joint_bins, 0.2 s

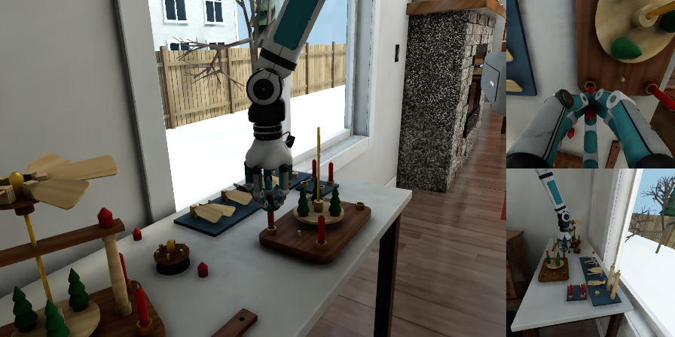R joints -19 50 102 0 27 -102, 551 167 103, 0 0 -100, -50 86 0, 9, tips 0 -11 146, 11 -4 147, 7 10 147, -8 10 146, -12 -4 147. Torso joints 774. Base. Camera 233 820 423, 46 -83 -31, -88 -46 -5

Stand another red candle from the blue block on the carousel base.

128 133 126 128 125 128 0 128 128 128 128 128 128 128 128 128 128 128 128 128 128 128 128 128 128 128
